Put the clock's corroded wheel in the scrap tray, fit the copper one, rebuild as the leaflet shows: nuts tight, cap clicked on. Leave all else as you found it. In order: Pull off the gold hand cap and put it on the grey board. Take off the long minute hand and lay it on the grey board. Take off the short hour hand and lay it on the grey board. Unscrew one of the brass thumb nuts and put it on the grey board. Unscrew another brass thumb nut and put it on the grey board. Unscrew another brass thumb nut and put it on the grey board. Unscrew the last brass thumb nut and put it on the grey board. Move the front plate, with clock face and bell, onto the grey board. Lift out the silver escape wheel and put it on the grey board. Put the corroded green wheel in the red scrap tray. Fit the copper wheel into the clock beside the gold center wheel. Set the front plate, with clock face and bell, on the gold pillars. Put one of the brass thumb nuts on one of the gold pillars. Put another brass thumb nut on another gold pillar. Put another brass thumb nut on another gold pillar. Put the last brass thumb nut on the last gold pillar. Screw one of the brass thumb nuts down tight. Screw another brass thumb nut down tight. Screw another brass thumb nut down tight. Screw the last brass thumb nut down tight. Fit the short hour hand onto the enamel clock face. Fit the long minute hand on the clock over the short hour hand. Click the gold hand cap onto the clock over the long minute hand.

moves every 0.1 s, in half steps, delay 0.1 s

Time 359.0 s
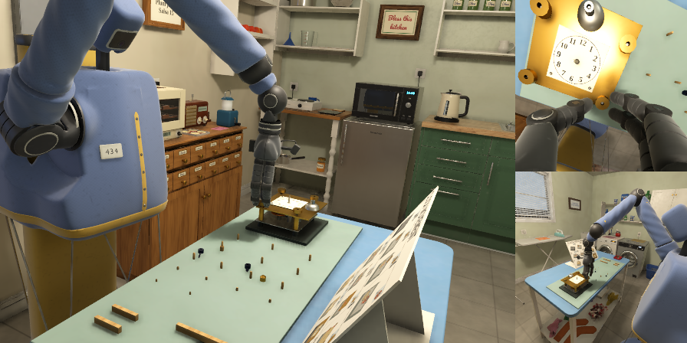C515 R513586520500600500494500400027t500474676i515524678m485524678e433440466

R497500502501402502500e491480534
R498502501501402502500t500504501i500495500m500496501
R499502503502402499500
R498502501502410499500t500504500i500495500m500496500e494486532
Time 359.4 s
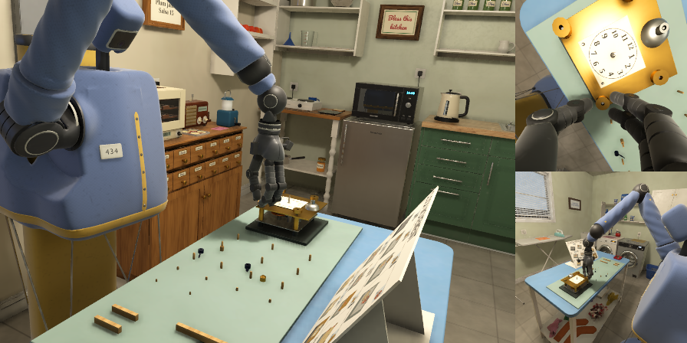C515 R512587520499600499562500422026t500475676i515523678m485524678e430436474

R498500501500446500500t500506500i500494500m500494500
R499498503t500506500i500495500m500494500
Rt500505500i500494500m500498500
Rt500502499i500498499m500498499
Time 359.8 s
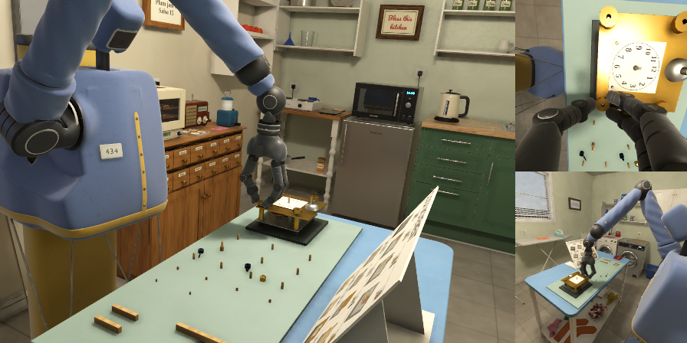C515 R512587520500600500589500455015t500481677i515517679m485518679e429433479

R499500503500510500500t500505497i500497498m500496498
R499500503500546500500t500508496i500495497m500494497
R499500503500582500500t500506497i500496498m500496498
R502498503498598501500e514522463
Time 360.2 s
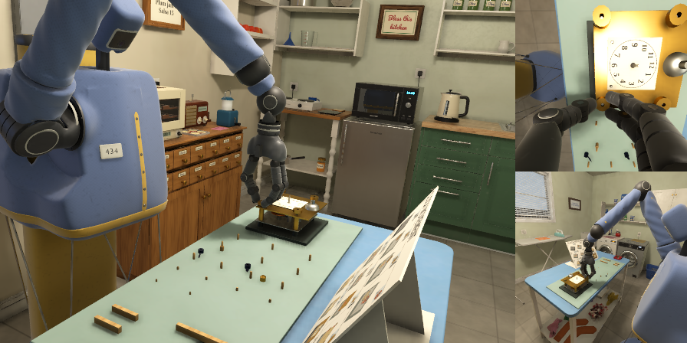C515 R512587520500600500582500442013t500482676i515516678m485517678e430434477

R502498503497600499500t500506498i500496499m500496499
R500498504497600499500t500508498i500495499
R499498503500600500500e514526463
R501498502500600500500t500507497i500495498
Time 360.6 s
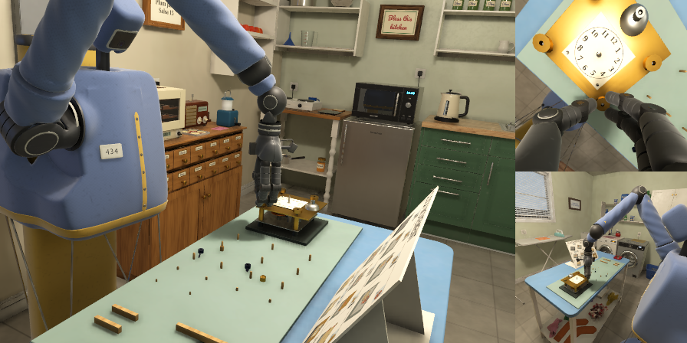C515 R512587521500600500512500401012t500482676i515516678m485517678e433440466

R501498502497600499500
R501498502498600501500
R499498503498600501500e515526467
R498498501498600501500
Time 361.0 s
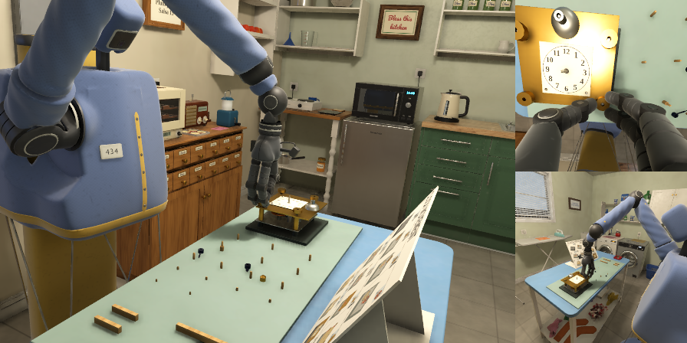C515 R513587520499600501441500419012t500482676i515516678m485517678e436446459

R498498501497600499500e512526471
R498498501497600499500
R499498503498598501500e513528473
R499498503500600500500
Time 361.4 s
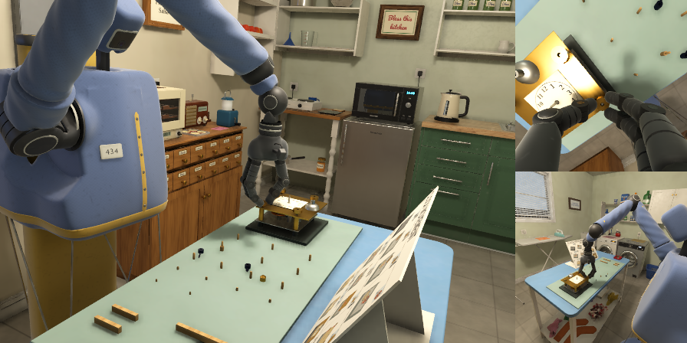C515 R513587520500600500402500481012t500481676i515515677m485516678e438452452

R498498501500600500500e512528474
R498498501498600501500
R498498504498600501500
R498498504498600501500e513530475
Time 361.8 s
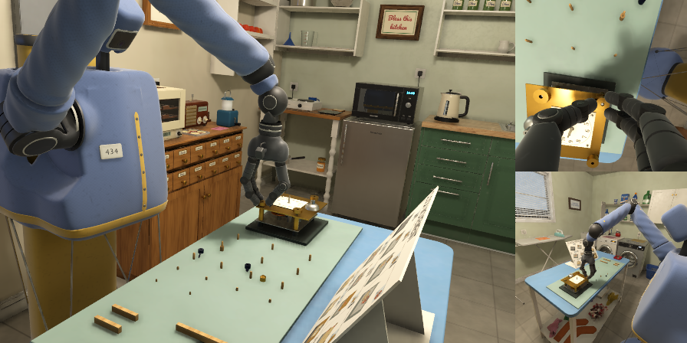C515 R513587519500600501416499554011t500482676i515515677m485516678e440458446

R498500504499598498500
R498500504499598498500e512526481
R498498504500596500500
R499498506498596501500
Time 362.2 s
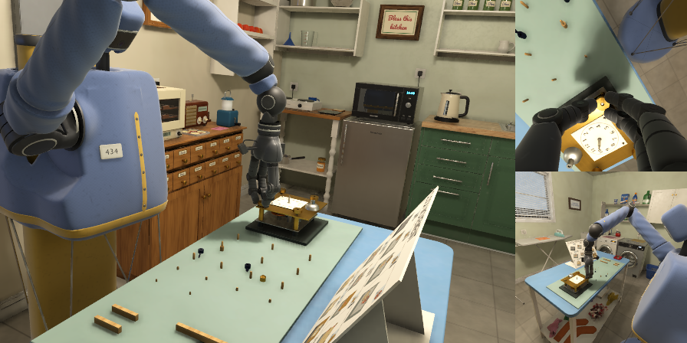C515 R513587519501600501465500594011t500482676i515515677m485516678e441461443

R499500503498594501500t500504499i500499500m500499500e512526485
R499500506500596500500
R499500506500596500500e511526484
R500500504500594500500
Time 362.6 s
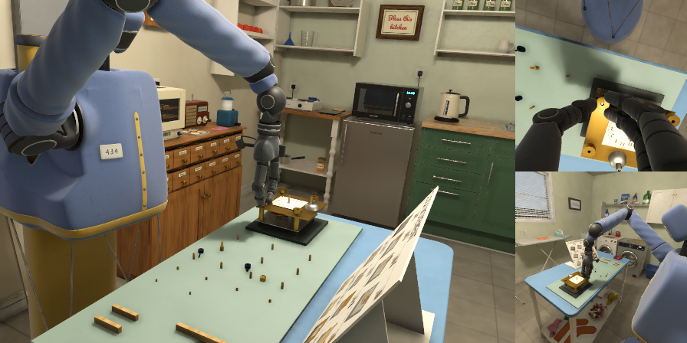C515 R512587519500600500536500593011t500481676i515515677m485516678e444467439

R499500506500596500500e511524488
R499500506500596500500t500503499
R500500504499596498500t500501500i500499500m500500499
R500500504497594499500t500499500i500501500m500501500e512524490
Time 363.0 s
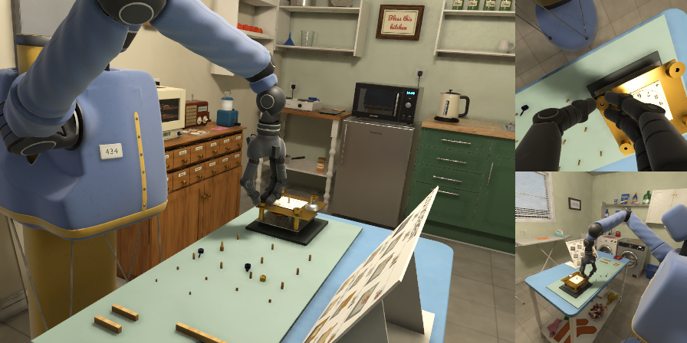C515 R512587520500600500588500547012t500481676i515515677m485516678e446472437

R500498504500558500500t500498500i500503500m500503500
R500496504500512500500t500497500i500505500m500504501
R499494503500464500500t500496499i500506500m500506500
R498494501500426500500t500494500i500506500m500506500e490482506
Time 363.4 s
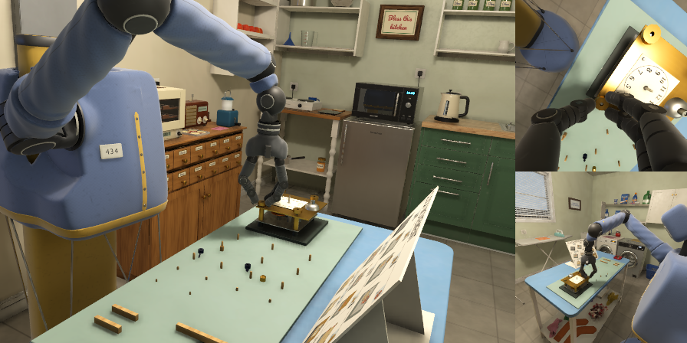C515 R512587520500600500600500506016t500479677i515517677m485518678e447475436

R500494500500408500500t500497500i500505501
R500496500500404500500e489478509
R501498502500406500500
R501498502500406500500i500501500e490480511
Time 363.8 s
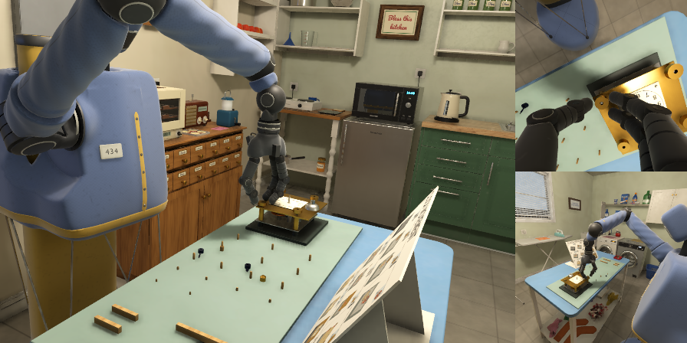C515 R512586520500600500571500570026t500475676i515523678m485524678e445469438

R501498502500406500500
R499498503500404500500e490478514
R499498503500404500500
R502498503500400500500e491478515
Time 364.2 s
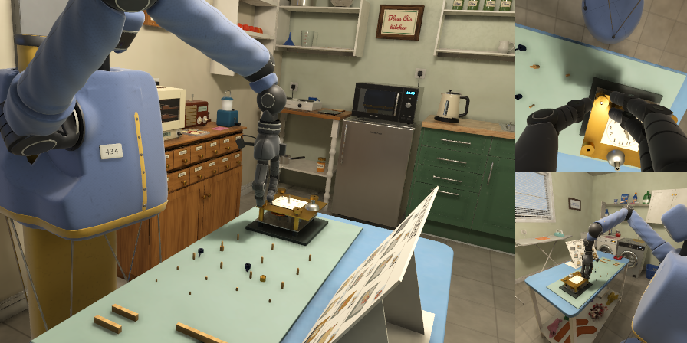C515 R512586520501600500508500600027t500475676i515524678m485524678e442464441

R501498502500400500500
R500498504500402500500e490476518
R499498503501402502500
R502496503500402500500e491476520
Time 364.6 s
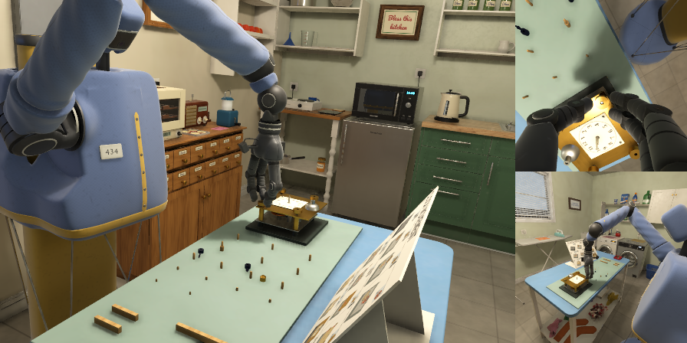C515 R513587520500600500438500579027t500475676i515524678m485524678e440458446

R502498503500400500500
R499498506500400500500e491474523
R498498504500402500500
R499498503502400499500e489474524
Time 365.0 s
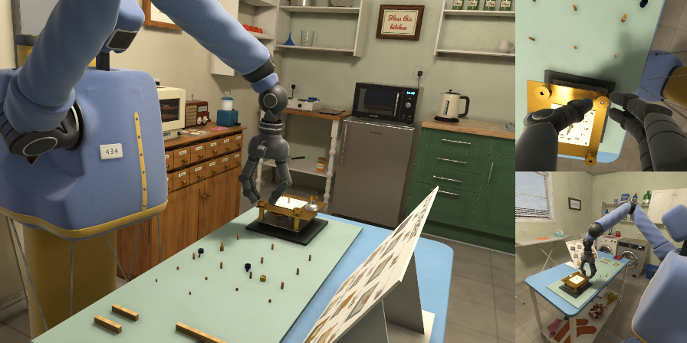C515 R513586520500600500401500516027t500475676i515524678m485524678e438453451

R499498503503402501500
R498498504500402500500e491476527
R499498506500402500500
R499498506500400500500e489476531
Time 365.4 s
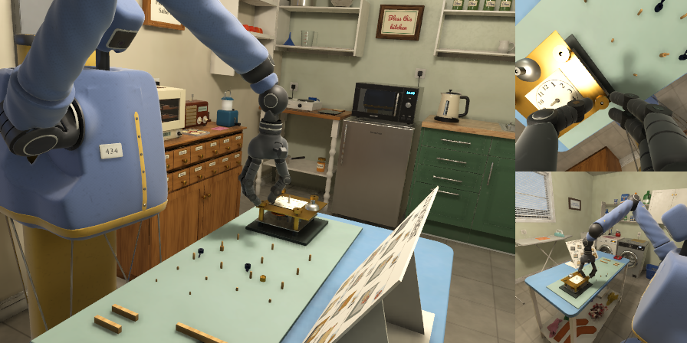C515 R513586520500600500412500453027t500475676i515524678m485524678e437448456

R499498503502400499500
R498498501502400499500e489476531
R499496503500402500500
R498498504500402500500
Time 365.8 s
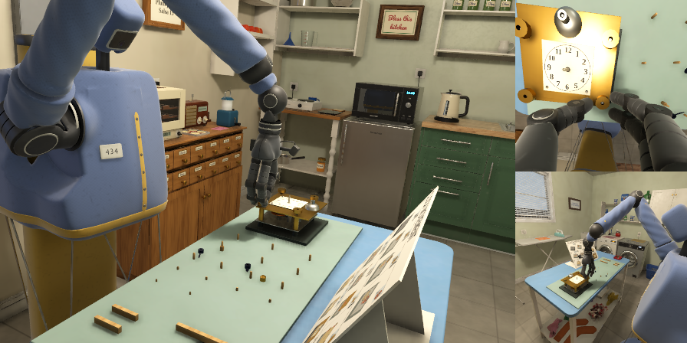C515 R513586520500600500477500403027t500475676i515524678m485524678e433441465

R497498502501402502500e489480531
R497500499501402502500
R498500501500402500500t500503500i500497500m500497500e490480537
R499502503502402499500t500504500i500495500m500496500
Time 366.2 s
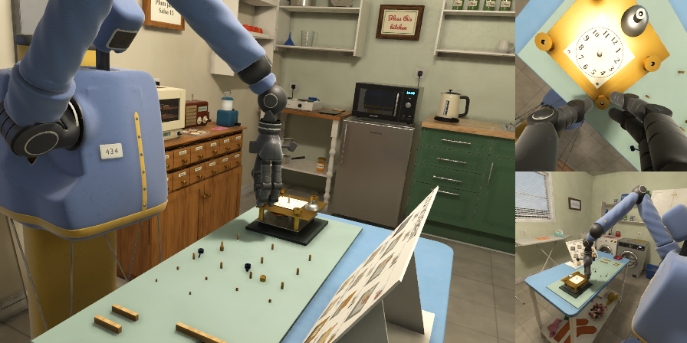C515 R512587520499600499549500413027t500475676i515524678m485524678e431436473

R498502501502402499500t500504500m500496500e492484533
R497502502500430500500t500504500i500495500m500496500
R498498501500472500500t500504500i500495500m500496500
Rt500504500i500495500m500496500
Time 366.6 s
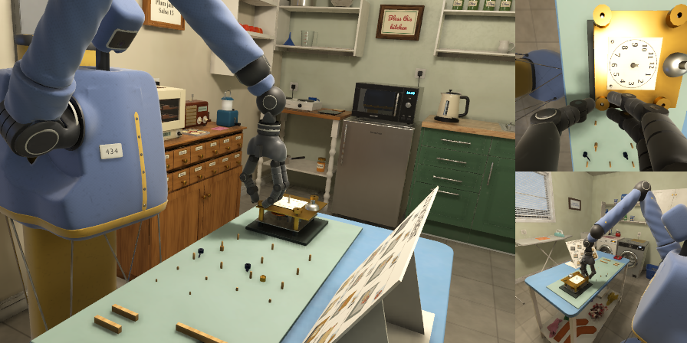C515 R512587520500600499588499453018t500479676i515519678m485520678e429433478

Rt500499500i500495500m500501500
R499500503t500502499i500498499m500499500
R499500503500530500500t500506498i500497498m500497499
R499500503498570501500t500507498i500497498
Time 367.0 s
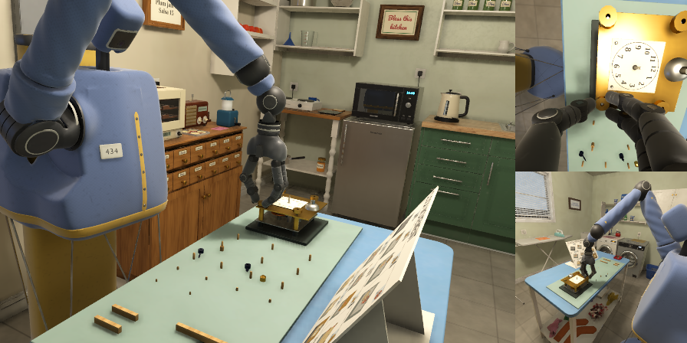C515 R512587520500600500589500455015t500480677i515516679m485519678e429433478

R500498504498594501500t500504499i500498499e515522467
R500498504498600501500t500504498i500497499
R500498504499602498500t500506498i500496499m500497499
R501498502499600498500i500495498m500496498e514524463
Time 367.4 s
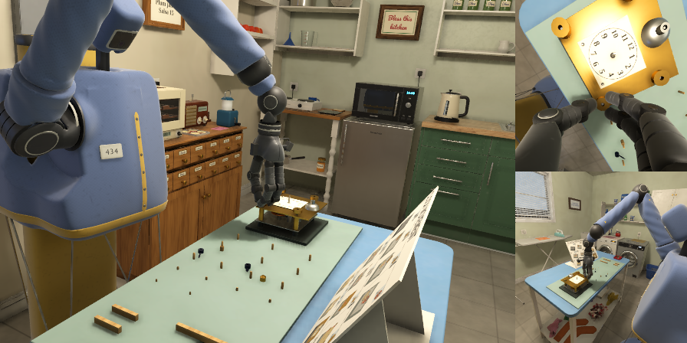C515 R512587520499600500547500411013t500482676i515516678m485517678e432438471

R501498502498598501500t500506498
R501498502498600501500
R501500502497600499500t500507497i500495498e515528467
R499500503497600499500m500498500
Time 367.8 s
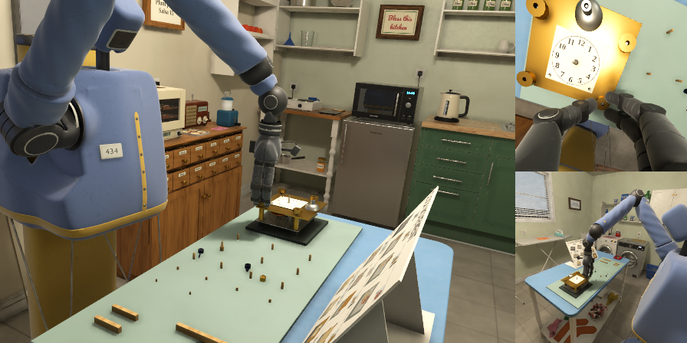C515 R513587520499600500464500407011t500482676i515515677m485516677e435444461

R499498503500600500500t500504499i500498500m500500501e514526470
R500498500500600500500
R498500501498600501500
R499500503498600501500e515530472
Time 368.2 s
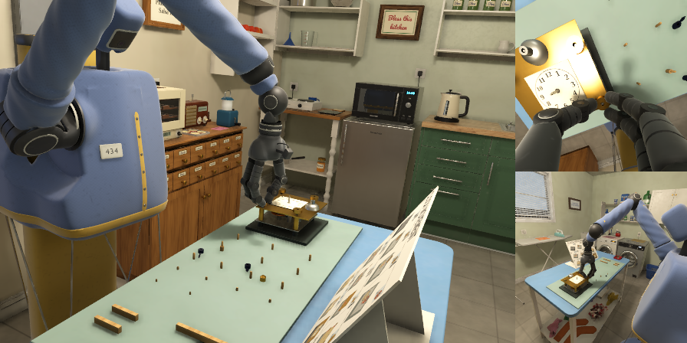C515 R513587520500600501410500457012t500482676i515515678m485516678e437450454

R499500503498598501500
R498500501497600499500
R498500501497600499500e512530474
R497500502500600500500
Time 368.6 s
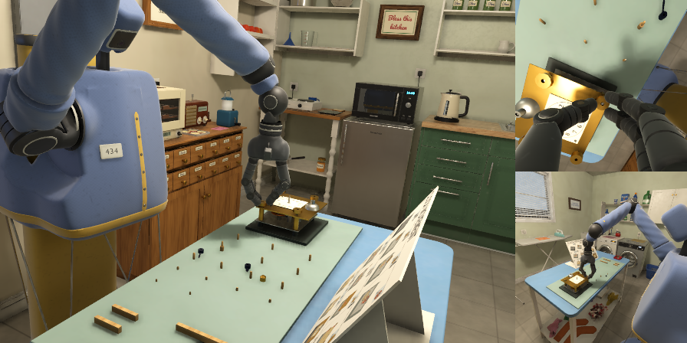C515 R513587520500600500402500521011t500482676i515515678m485516678e439454449

R498500504500598500500e511528476
R498500504500596500500
R498500504498594501500e513524483
R498500504498596501500
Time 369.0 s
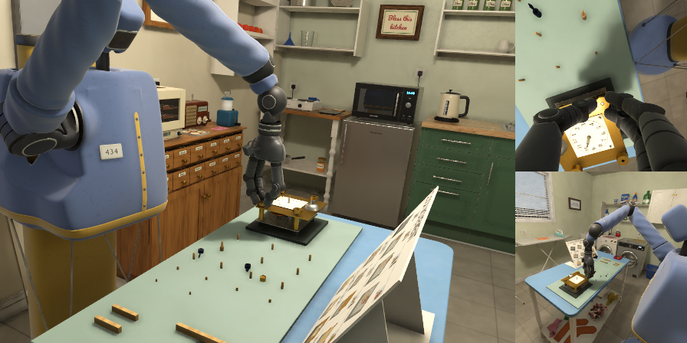C515 R513587519501600501442500581011t500482676i515515678m485516678e441460444

R499500506500594500500
R498500504500594500500e512528481
R498500504500596500500
R499500506498596501500e511524488
